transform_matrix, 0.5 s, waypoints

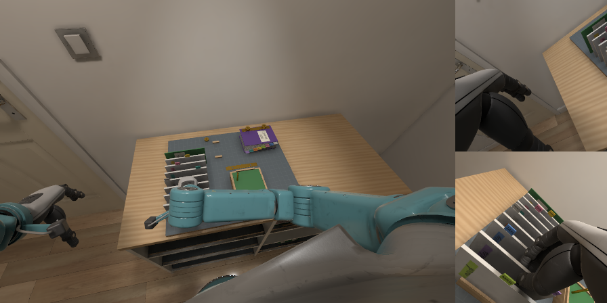R 389 -21 123, 0 0 -100, 98 -22 0, 8, tips 15 35 124, 24 59 125, 6 58 125. L 400 237 236, 0 0 -100, -100 0 0, 96, tips 15 12 123, 21 -106 124, 4 -106 125. Base. Head -23 50. Camera 118 -30 663, 59 -25 -77, -39 -92 0
right matrix: 0.217 0.976 -0.002 0.389 0.976 -0.217 0.001 -0.021 0.000 -0.002 -1.000 0.123; gripper: 0.008; thumb: 0.015 0.035 0.124; index: 0.024 0.059 0.125; middle: 0.006 0.058 0.125
left matrix: 0.000 -1.000 -0.003 0.400 -1.000 0.000 -0.001 0.237 0.001 0.003 -1.000 0.236; gripper: 0.096; thumb: 0.015 0.012 0.123; index: 0.021 -0.106 0.124; middle: 0.004 -0.106 0.125
base: 0.000 0.000 0.000
head: -0.405 0.880

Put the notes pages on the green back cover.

right matrix: 0.216 0.976 -0.001 0.389 0.976 -0.216 0.001 -0.021 0.001 -0.002 -1.000 0.122; gripper: 0.000; thumb: 0.015 0.040 0.124; index: 0.024 0.055 0.125; middle: 0.006 0.053 0.125
head: -0.403 0.880
